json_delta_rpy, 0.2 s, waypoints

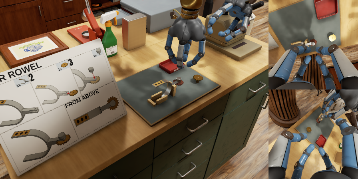R 593 -388 1094, -11 71 -70, 99 15 0, 65, tips 0 -42 179, 109 0 179, 0 43 179, -7 0 166. L 544 -148 1060, 0 0 -100, 58 -81 0, 31, tips 0 25 179, 25 0 179, 0 -25 179, -25 0 179. Camera -65 438 1572, 67 -41 -62, -51 -86 0

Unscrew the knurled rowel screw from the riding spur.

{"right": {"position": {"x": 0.1, "y": -0.5, "z": -14.8}, "thumb": {"thumb_x": 0.0, "thumb_y": -0.9, "thumb_z": 0.7}, "index": {"index_x": -0.1, "index_y": 0.0, "index_z": 0.0}, "middle": {"middle_x": 0.0, "middle_y": 0.4, "middle_z": 0.4}, "ring": {"ring_x": 14.5, "ring_y": 0.0, "ring_z": -12.0}}, "left": {"position": {"x": -0.2, "y": 0.1, "z": -15.2}, "rotation": {"roll": -0.1, "pitch": 0.0, "yaw": 0.0}, "thumb": {"thumb_x": 0.0, "thumb_y": -0.1, "thumb_z": -0.2}, "index": {"index_x": 0.4, "index_y": 0.0, "index_z": 0.2}, "middle": {"middle_x": 0.0, "middle_y": -0.4, "middle_z": 0.2}, "ring": {"ring_x": -0.3, "ring_y": 0.0, "ring_z": 0.2}}}
